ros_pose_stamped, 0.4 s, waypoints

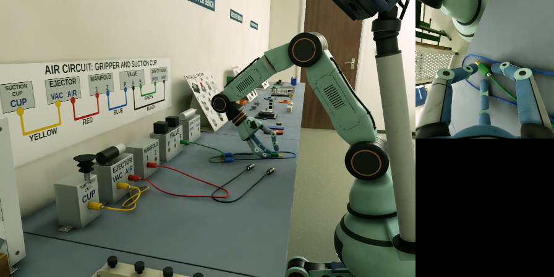R 291 -102 19, -72 2 -70, 70 -1 -72, 30, tips 0 -23 147, 20 11 145, -21 10 146. Base. Camera 176 1053 371, 28 -92 -26, -96 -29 0
pose: {position: {x: 0.2908, y: -0.1020, z: 0.0194}, orientation: {x: -0.659, y: -0.643, z: 0.270, w: 0.281}}
gripper: {position: 0.0300}
thumb: {thumb_x: 0.0000, thumb_y: -0.0228, thumb_z: 0.1466}
index: {index_x: 0.0202, index_y: 0.0108, index_z: 0.1455}
middle: {middle_x: -0.0208, middle_y: 0.0104, middle_z: 0.1456}
base: {forward: 0.0000, left: 0.0000, turn_left: 0.000}

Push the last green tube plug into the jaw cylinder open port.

pose: {position: {x: 0.2800, y: -0.1011, z: 0.0134}, orientation: {x: -0.652, y: -0.644, z: 0.278, w: 0.289}}
gripper: {position: 0.0390}
thumb: {thumb_x: 0.0000, thumb_y: -0.0211, thumb_z: 0.1463}
index: {index_x: 0.0245, index_y: 0.0166, index_z: 0.1479}
middle: {middle_x: -0.0253, middle_y: 0.0179, middle_z: 0.1486}
base: {forward: -0.0008, left: 0.0001, turn_left: 0.000}
